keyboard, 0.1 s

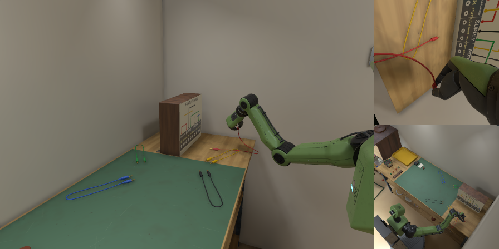R 281 370 1191, 40 59 71, -88 45 12, 0, tips 12 35 124, 16 56 126, 6 44 66, -10 42 59. Base. Camera 478, 0 28 96, 100 -1 0

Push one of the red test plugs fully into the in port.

> a12 f3 s6 i1 q4 l2 x1
